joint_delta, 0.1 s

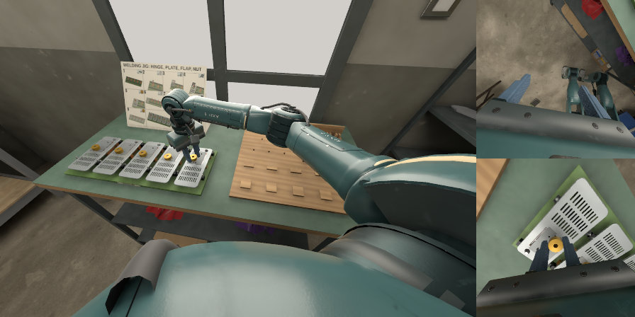R joints 75 13 -75 67 -108 96 -151, 549 -60 65, -1 -1 -100, -37 93 -1, 27. L joints 138 83 -120 130 -74 100 44, 309 331 209, 0 0 -100, -5 -100 0, 94. Torso joints 372. Base. Head -25 46. Camera 102 -34 481, 63 -30 -72, -43 -91 0

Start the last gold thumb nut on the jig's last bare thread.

R496500498499498494499487 B500500500
